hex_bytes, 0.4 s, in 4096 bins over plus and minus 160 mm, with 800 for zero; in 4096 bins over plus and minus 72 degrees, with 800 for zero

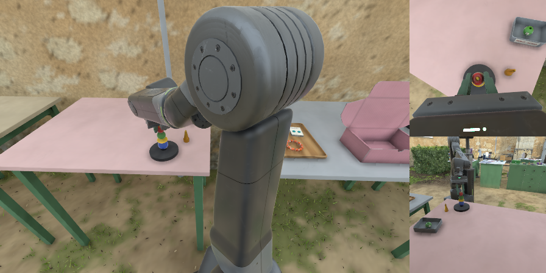R -176 387 581, -27 84 47, 86 0 51, 27. Base. Camera 510, 0 59 81, 100 0 0

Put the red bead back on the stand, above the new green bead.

7F07FA823800800800A20800800800
